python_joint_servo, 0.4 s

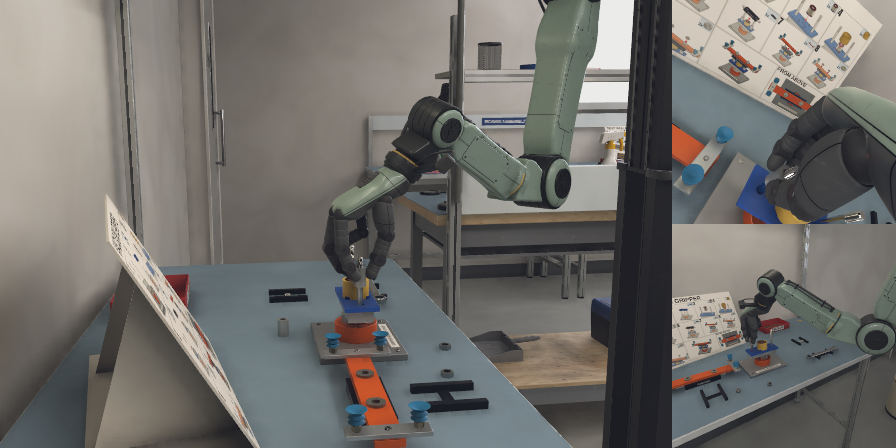R joints -48 8 109 -21 -86 31, 477 354 141, 0 0 -100, 98 21 0, 10, tips 20 41 148, 31 68 150, 8 72 149, -13 51 67. Torso joints 793. Base. Camera 425 1383 389, 9 -98 -17, -100 -9 -1
arm.servo_j([-0.835, 0.144, 1.894, -0.363, -1.493, 0.546])
arm.gripper.move(0.010)
arm.move_thumb(0.020, 0.041, 0.148)
arm.move_index(0.031, 0.068, 0.150)
arm.move_middle(0.008, 0.072, 0.149)
arm.move_ring(-0.013, 0.051, 0.067)
torso.move(0.793)
base.move(0.000, 0.000, 0.000)

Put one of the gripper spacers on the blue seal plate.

arm.servo_j([-0.835, 0.122, 1.839, -0.365, -1.421, 0.573])
arm.gripper.move(0.000)
arm.move_ring(-0.013, 0.051, 0.068)
